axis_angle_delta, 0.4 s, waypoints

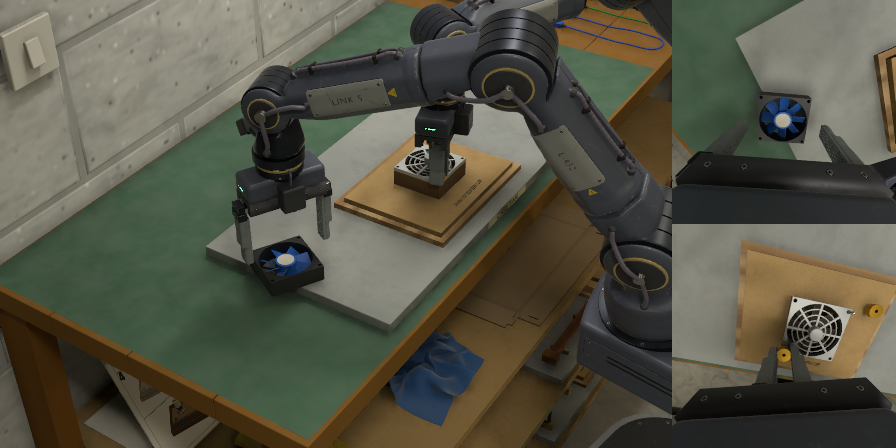R 398 223 81, 0 0 -100, 44 -90 0, 18. L 453 485 74, 0 0 -100, -33 -94 0, 104. Base. Camera -466 1275 986, 58 -56 -59, -71 -70 -4

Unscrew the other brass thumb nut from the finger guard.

right position: 0.0 0.0 0.0; rotation: 0.18 -0.98 0.06 0.4; gripper: 3.3
left position: 0.0 0.0 0.0
base: 0.0 0.0 0.0
